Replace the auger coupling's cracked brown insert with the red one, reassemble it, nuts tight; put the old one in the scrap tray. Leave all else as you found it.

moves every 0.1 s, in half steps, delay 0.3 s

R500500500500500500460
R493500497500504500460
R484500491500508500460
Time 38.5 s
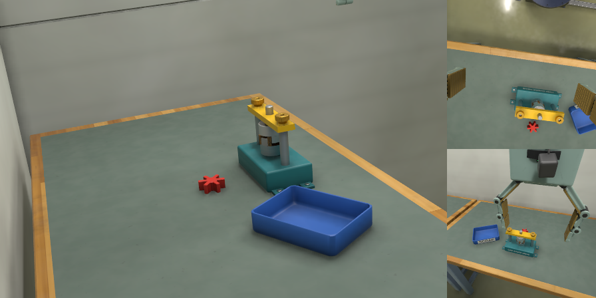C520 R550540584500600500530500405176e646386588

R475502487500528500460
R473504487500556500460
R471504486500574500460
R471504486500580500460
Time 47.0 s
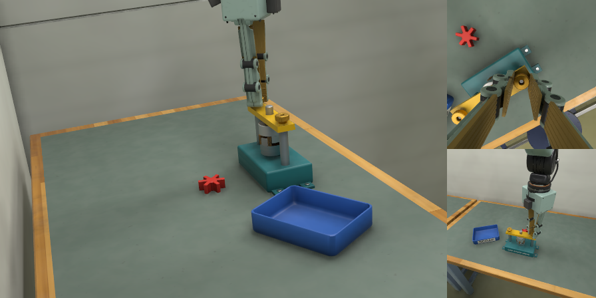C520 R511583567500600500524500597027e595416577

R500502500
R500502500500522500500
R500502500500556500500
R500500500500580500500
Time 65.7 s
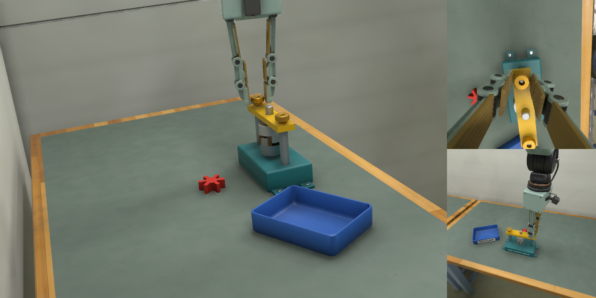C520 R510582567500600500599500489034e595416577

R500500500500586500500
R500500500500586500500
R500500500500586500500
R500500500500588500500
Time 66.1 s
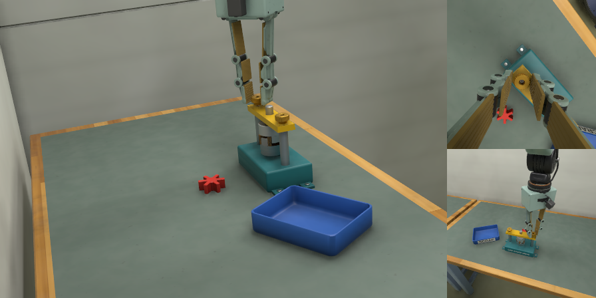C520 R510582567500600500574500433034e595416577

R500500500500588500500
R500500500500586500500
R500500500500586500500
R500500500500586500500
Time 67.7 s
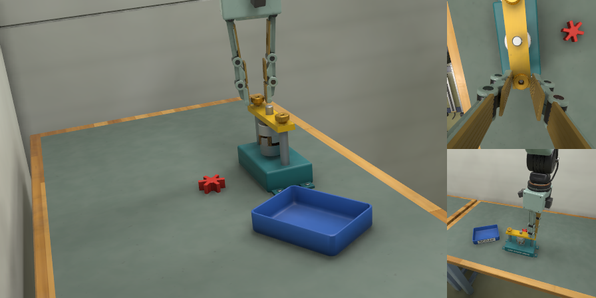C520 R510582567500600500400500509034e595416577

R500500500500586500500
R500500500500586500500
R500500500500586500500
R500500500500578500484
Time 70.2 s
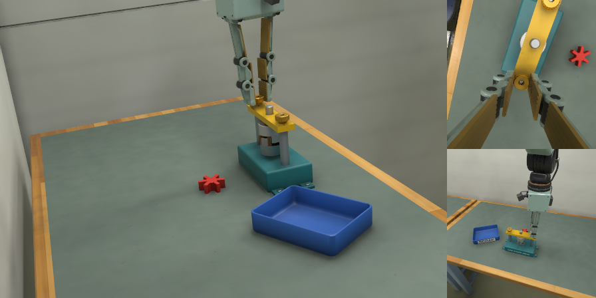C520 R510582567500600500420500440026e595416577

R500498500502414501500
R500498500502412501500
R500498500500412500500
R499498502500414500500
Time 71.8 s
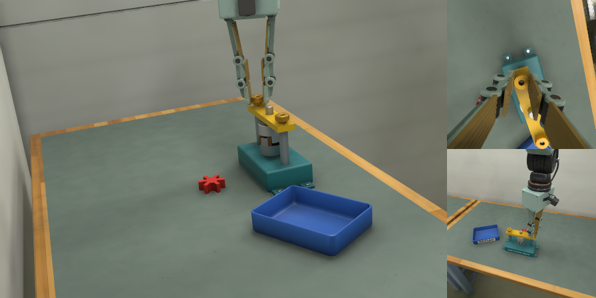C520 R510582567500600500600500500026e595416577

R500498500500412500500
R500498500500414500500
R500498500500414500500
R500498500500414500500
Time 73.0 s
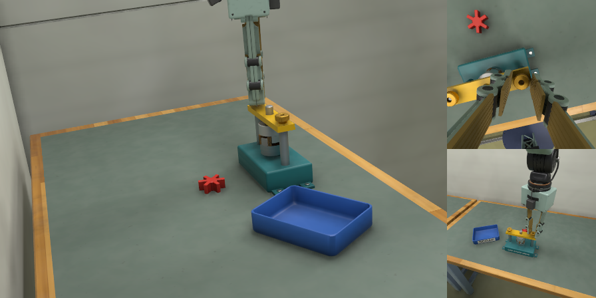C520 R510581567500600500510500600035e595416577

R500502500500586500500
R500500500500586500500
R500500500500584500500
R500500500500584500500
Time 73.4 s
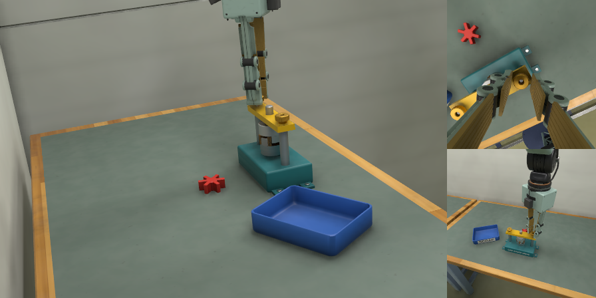C520 R510582567500600500548500588035e595416577

R500500500500584500500
R500500500500584500500
R500500500500584500500
R500500500500586500500
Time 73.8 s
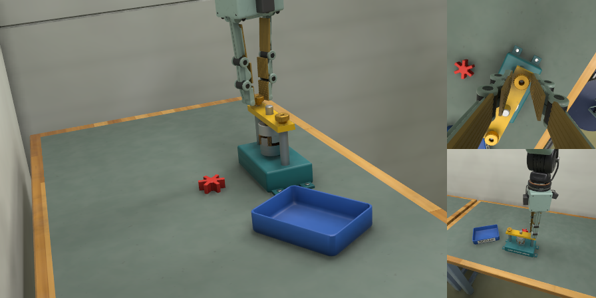C520 R510582567500600500589500545035e595416577

R500500500500586500500
R500500500500584500500
R500500500500584500500
R500500500500584500500
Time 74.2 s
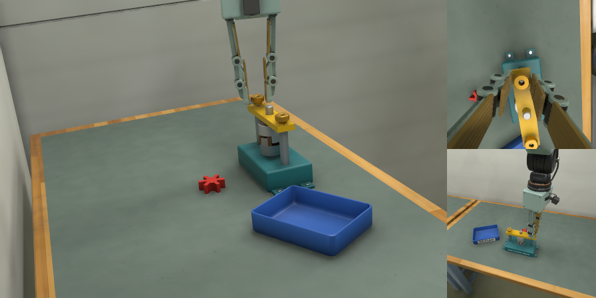C520 R510582567500600500599500485034e595416577

R500500500500584500500
R500500500500584500500
R500500500500584500500
R500500500500584500483
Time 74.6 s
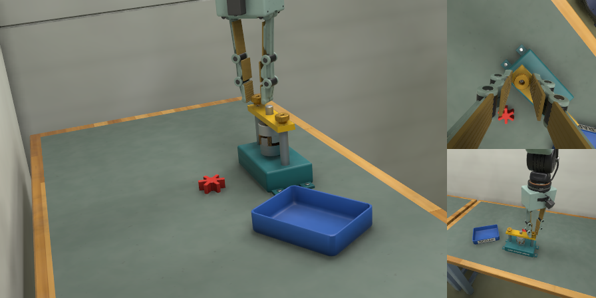C520 R510582567500600500573500432034e595416577

R500500500500560500500
R500500500500528500500
R500500500
hold
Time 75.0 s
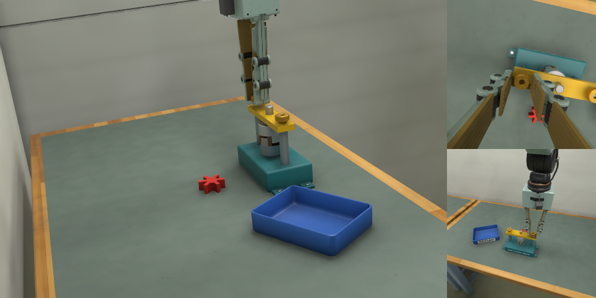C520 R510582567500600500522500403029e595416577

R500498500500474500500
R500498500500442500500
R500498500500420500500
R500498500500416500500
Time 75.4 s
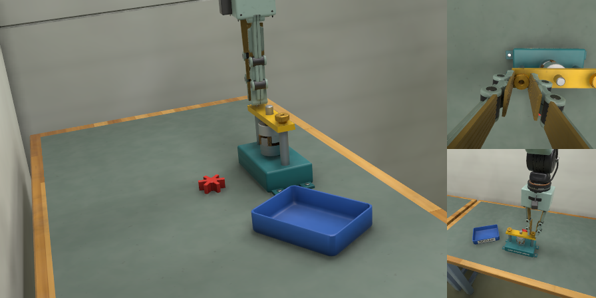C520 R510582567500600500517500402027e595416577

R500496500500416500500
R500496500500416500500
R500496500500416500500
R500496500500416500500
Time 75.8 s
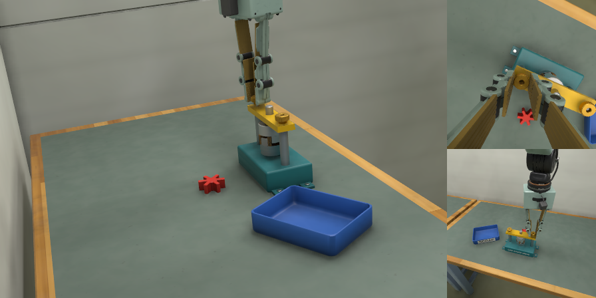C520 R510582567500600500567500425027e595416577

R500496500500414500500
R500496500500414500500
R500496500500416500500
R500496500500416500500
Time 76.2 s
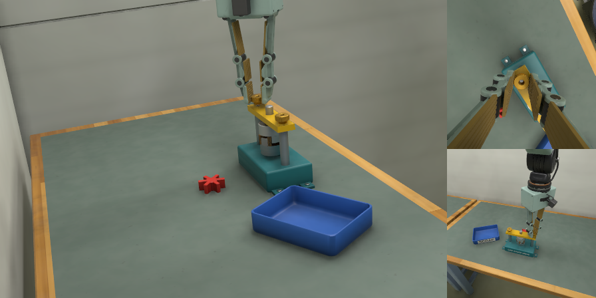C520 R510582567500600500597500477027e595416577

R500494500500416500500
R500494500500416500500
R500494500500414500500
R500494500500414500500
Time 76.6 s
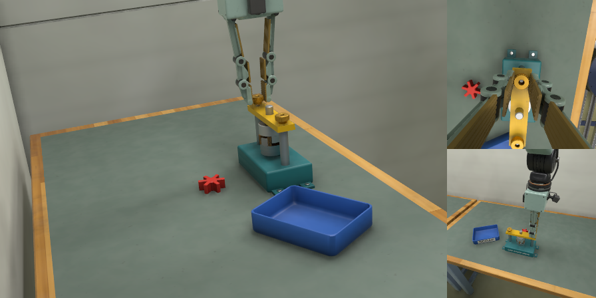C520 R510582567500600500593500537027e595416577

R500494500500416500500
R500494500502416501500
R500496500500418500500
R500502500500442500500
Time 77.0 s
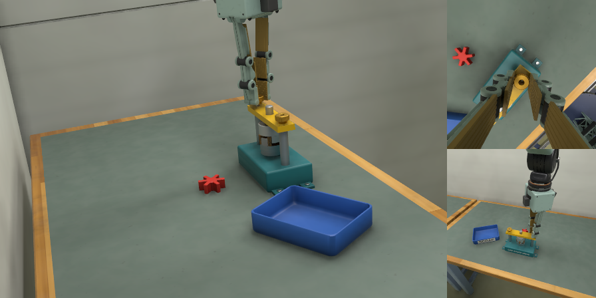C520 R510582567500600500555500583027e595415577

hold
hold
R500498500500500500500
hold
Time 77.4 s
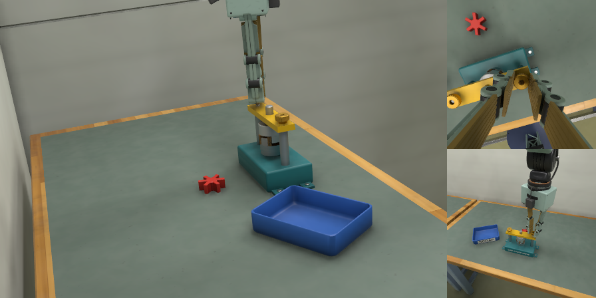C520 R510581567500600500510500599027e596415577

hold
R500484500
R501462503500504500500
R497460518500520500500
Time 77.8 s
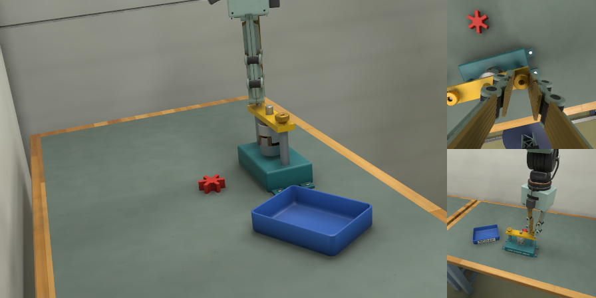C520 R510581567500600500510500600027e596415577

R494482536500540500500
R489510547498560499500
R489522547500576500500
R491532544502584501500
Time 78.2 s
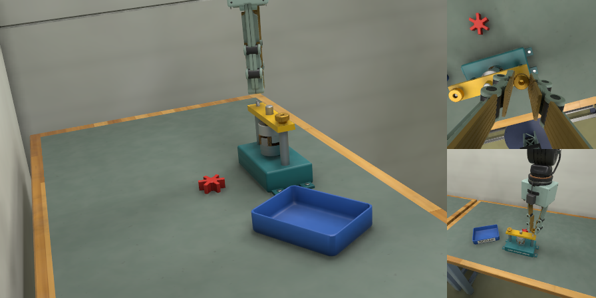C520 R510575569499600500519500598027e599413579

R492538540502586501500
R494540536502586501500
R492540536502586501500
R493544532502586501500
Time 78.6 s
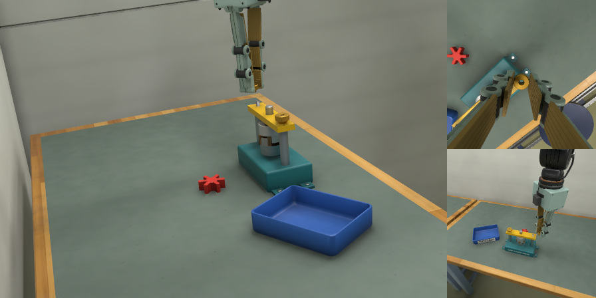C520 R508580578500600499567500574027e594416584

R494546530502584501500
R496546526502584501500
R497550523500586500500
R496550520499586502500
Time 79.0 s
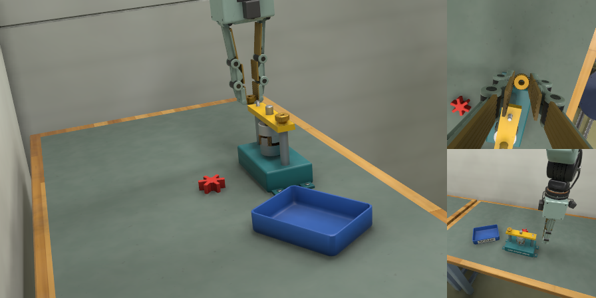C520 R507589585500600500598500521027e589421588

R498550516501586503500
R496552514502586501500
R498552510502586501500
R500554506500584500500
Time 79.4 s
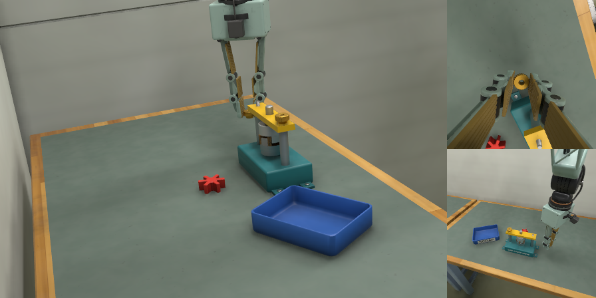C520 R506599590500600499592500461027e583426590

R501552503500582500500
R499544502499572502500
R500536500499558502515
R502520501500534500500
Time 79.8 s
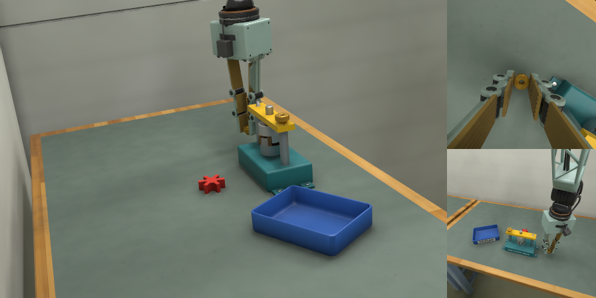C520 R505610592501600500553500415027e577433591

R500508500
hold
hold
hold
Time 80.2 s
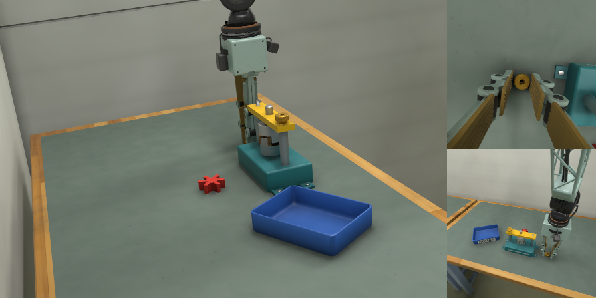C520 R505616592501600500521500402042e574436591

hold
hold
R500480500500518500500
R500456500500538500500
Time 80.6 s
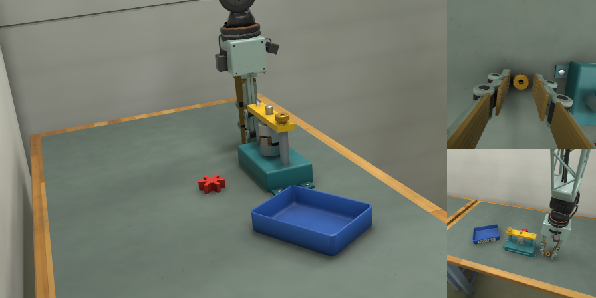C520 R505616592501600500521500402042e574436591

R500426500500560500500
R500412500500574500500
R500406500500580500500
R502408496500578500500
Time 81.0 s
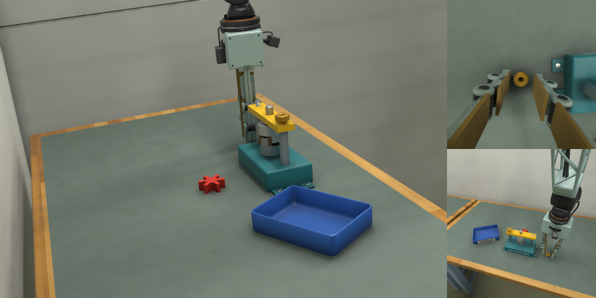C520 R505608592500600500497500400042e579431591

R504422480501574498500
R511434459499572497500
R515448439499572497500
R518460430501572498500
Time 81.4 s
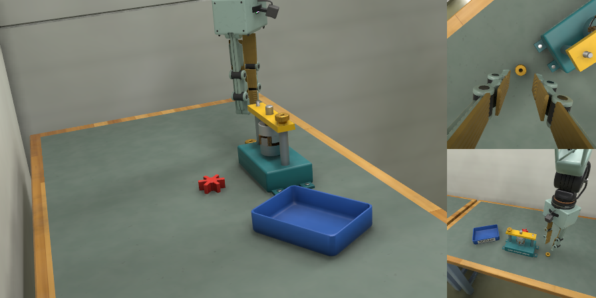C520 R506590591499600500445500417042e589421590

R520466422501572498500
R521472418498574499500
R522474420498574499500
R523478419498574499500
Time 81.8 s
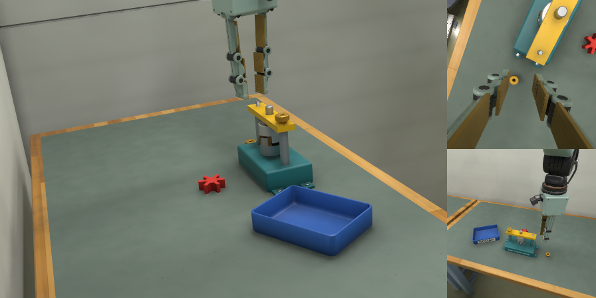C520 R509580577500600501411500455042e596415582

R521484418498574499500
R522486416496572498500
R520488415496572498500
R520494415498574499500
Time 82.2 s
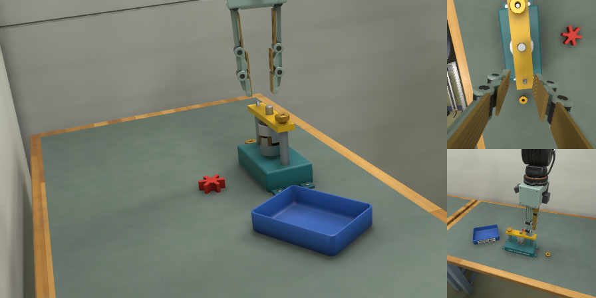C520 R514576560499600501400499507042e601412573

R522500416498574499500
R520512426498570499500
R515528443496564498500
R508540464496554498500
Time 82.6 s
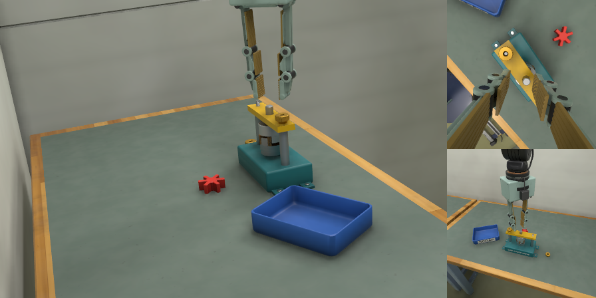C520 R518574543500600501417499556042e604411564

R504542484497542501500
R502530496497528501476
R500516500
hold
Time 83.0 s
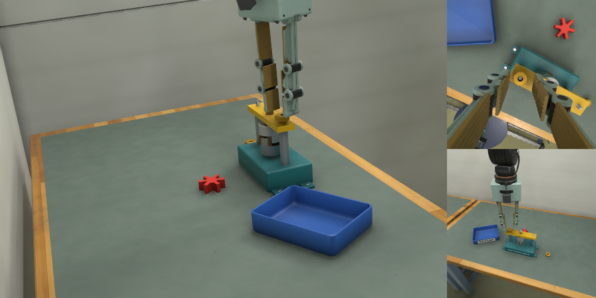C520 R520581534500600501445499584042e601414559

hold
hold
hold
hold
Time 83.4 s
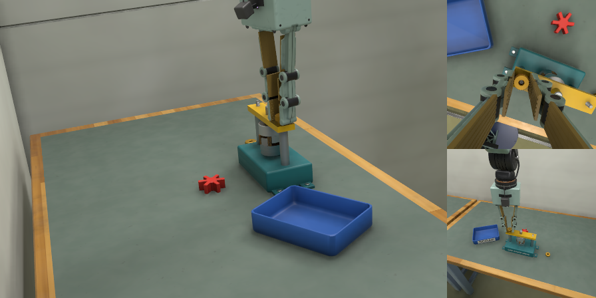C520 R520583534500600500450500587026e600415559

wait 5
R502496501500466500500
R502496501500430500500
R502496501500414500500
R500496500500412500500
R500496500500412500500
R500496500500412500500
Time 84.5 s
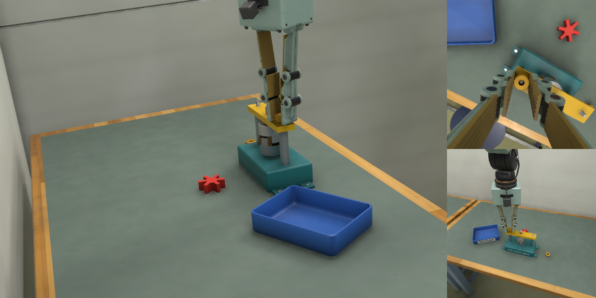C520 R520583534500600500426500567026e600415559

R500496500500414500500
R500496500500414500500
R500496500500412500500
R500496500500412500500
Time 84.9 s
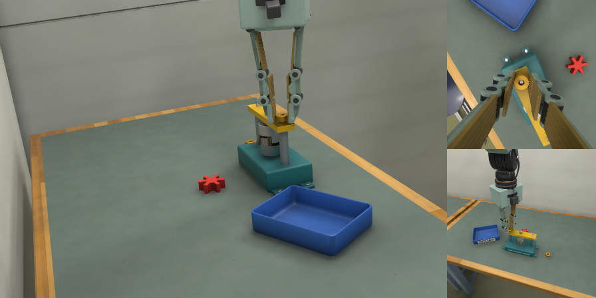C520 R520583534500600500401500511026e600415559

R500496500500414500500
R500496500500414500500
R500496500500414500500
R500496500502414501500
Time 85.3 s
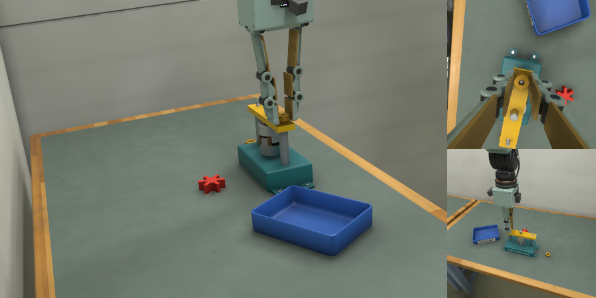C520 R520583534500600500413500451026e600415559

R500496500502412501500
R500496500500412500500
R500496500500414500500
R500496500500414500500
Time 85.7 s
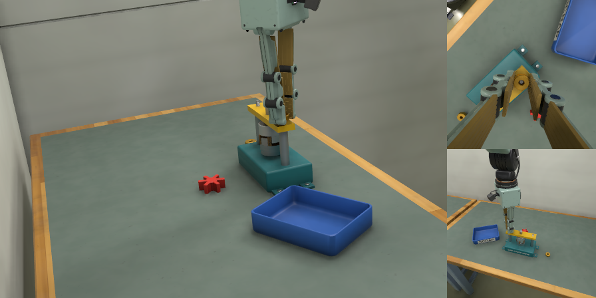C520 R520583534500600500458500409026e600415559

R500496500500412500500
R500496500500412500500
R500496500500414500500
R500496500500414500500
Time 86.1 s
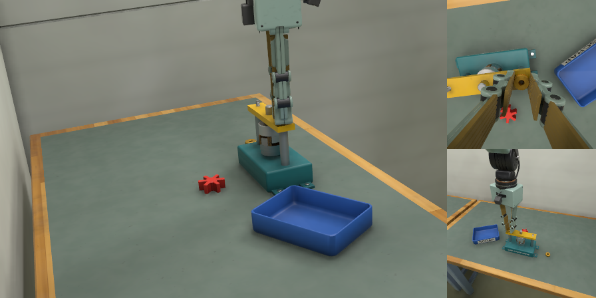C520 R520583534500600500519500402026e600415559

R500496500500414500500
R500496500499414502500
R500496500499412502500
R500496500500412500500
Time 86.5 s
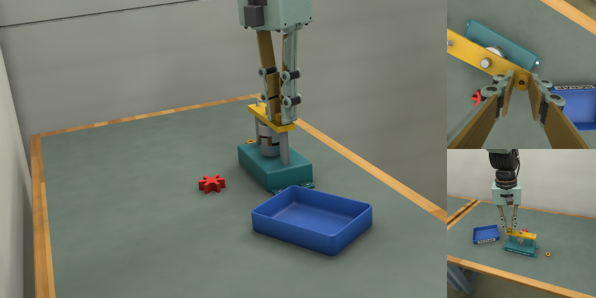C520 R520583534500600500573500431026e600415559

R500496500502412501500
R500496500502414501500
R500496500500414500500
R500496500500412500500
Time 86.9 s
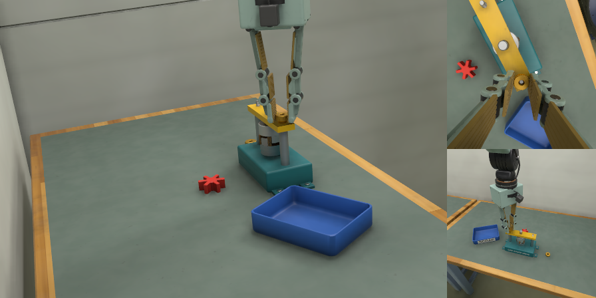C520 R520583534500600500599500487026e600415559

R500496500500412500500
R500496500500414500500
R500496500500414500500
R500496500500414500500
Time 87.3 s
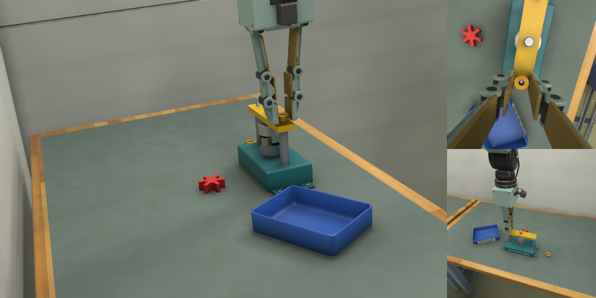C520 R520583534500600500588500548026e600415559

R500496500500412500500
R500496500500412500500
R500496500500414500510
R500496500500436500508
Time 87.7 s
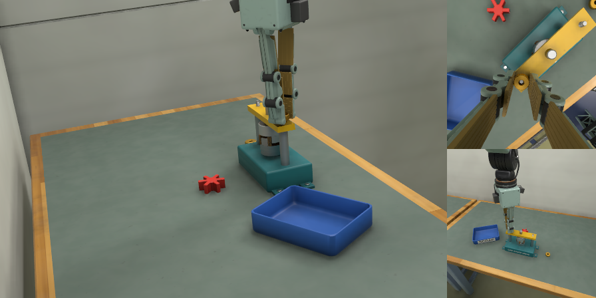C520 R520583534500600500544500590026e600415559

R500496500500468500500
hold
hold
R502502501500524500500
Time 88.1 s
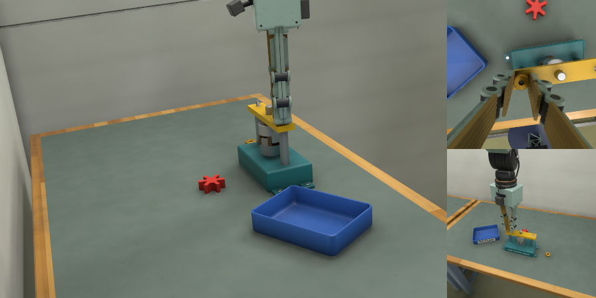C520 R520583534500600500493500600031e601414559

R502502501500556500500
R500502500500580500500
R500502500500586500500
R500500500500588500500
